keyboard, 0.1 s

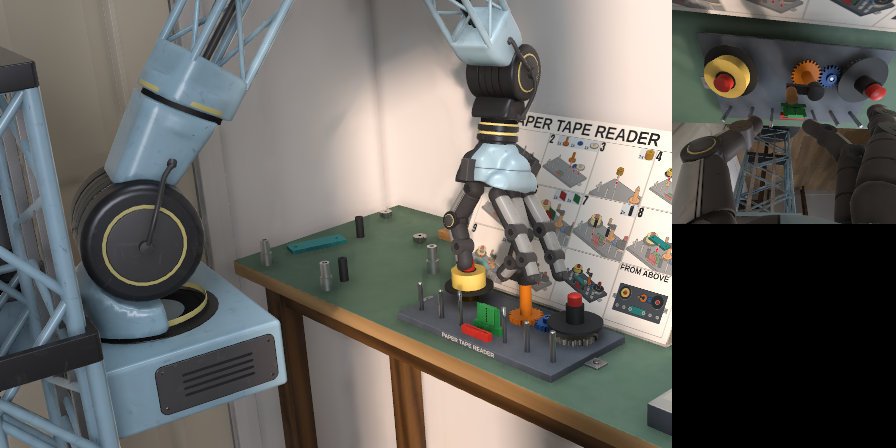R 174 512 1294, -16 97 -18, 63 -4 -77, 54, tips 0 -41 175, 30 112 167, 0 36 178, -30 112 167. Base. Camera 621, -3 32 95, 100 9 0

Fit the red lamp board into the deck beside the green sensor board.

> a6 r10 w20 i3 l3 x1 index 0 2 -2 ring 0 2 -2
